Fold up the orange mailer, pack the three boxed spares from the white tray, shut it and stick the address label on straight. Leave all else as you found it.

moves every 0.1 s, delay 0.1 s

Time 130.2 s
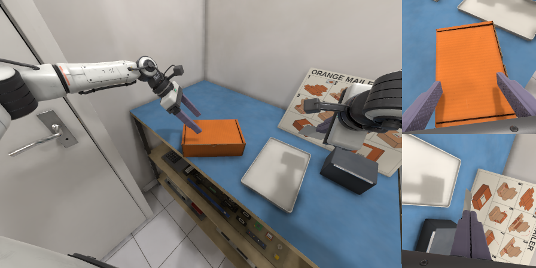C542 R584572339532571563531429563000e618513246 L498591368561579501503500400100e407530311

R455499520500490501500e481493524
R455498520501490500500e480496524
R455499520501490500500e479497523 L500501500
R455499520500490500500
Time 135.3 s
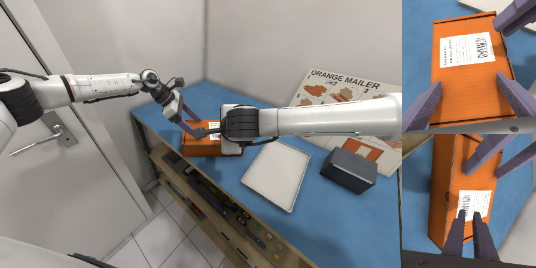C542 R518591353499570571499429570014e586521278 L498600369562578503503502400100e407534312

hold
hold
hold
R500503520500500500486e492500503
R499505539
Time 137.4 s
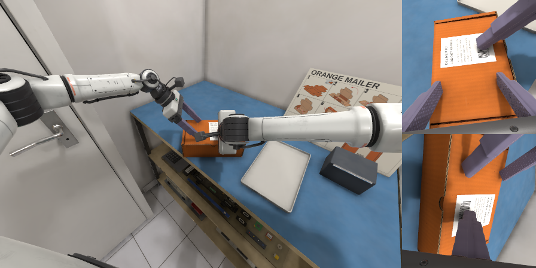C542 R518600360498569573498427569000e583527280 L498600369562578503503502400100e407534312

hold
hold
R503489489497500500540 L495490501
R508473482497501500540 L489473503497501502500
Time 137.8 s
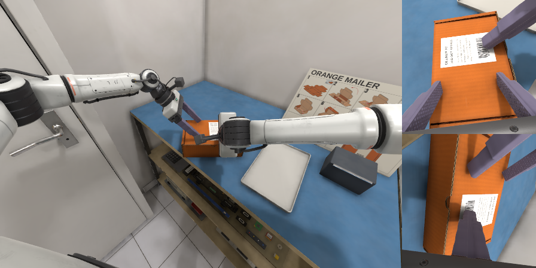C542 R519598357498570571498429570000e584526279 L497599369561579502503501400100e407533311

R518467480499501499540 L480466506
R527474477499501499540 L470472508499501502500e494487496
R532480478499502499540 L464479511498501502500e494489495
R535483479499502499540 L462482511498501502500
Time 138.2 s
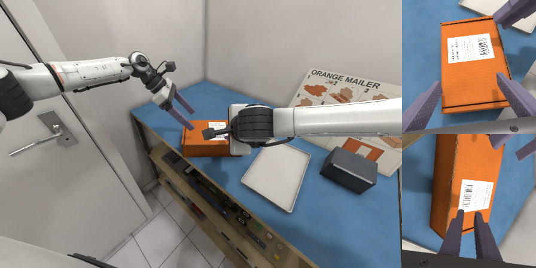C542 R529586347500571570499430571048e595517271 L485586373560580500501499400100e404528309

R535484478499502499500e529486474 L461484511498502503500
R533485480e525487474 L464484511
R520491488499501499500e515493484 L479491506500501502500
R506498496 L493498502
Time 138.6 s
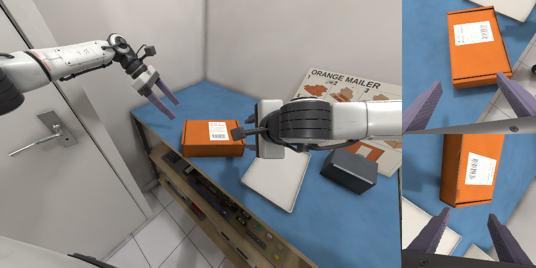C542 R542580340502572570499430572070e606512261 L471579377557582497499497400100e404526309

hold
hold
R500500500
hold
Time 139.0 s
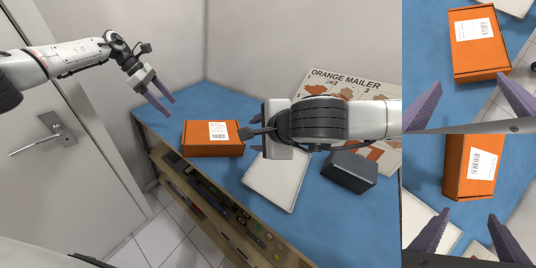C542 R542580339503572569499430572070e606512261 L471580377557582497499497400100e404526309

R500499500 L501501500
R500499499
hold
hold
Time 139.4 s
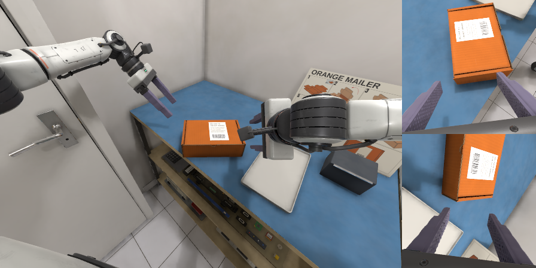C542 R542580339503572569499430572070e606512261 L471580377557582497499497400100e404526309

hold
hold
hold
hold
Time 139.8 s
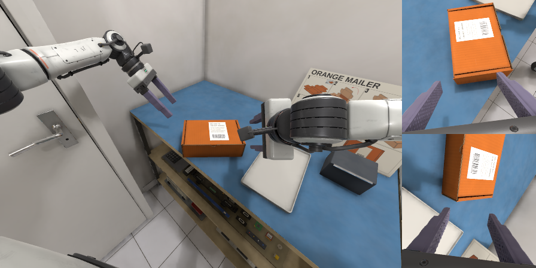C542 R542580339503572570499430572070e606512261 L471580377557582497499497400100e404526309

hold
hold
hold
hold
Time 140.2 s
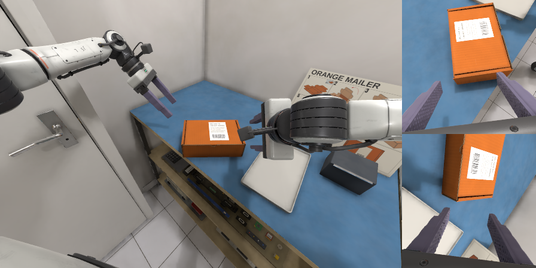C542 R542580339503572570499430572070e606512261 L471580377557582497499497400100e404526309

done
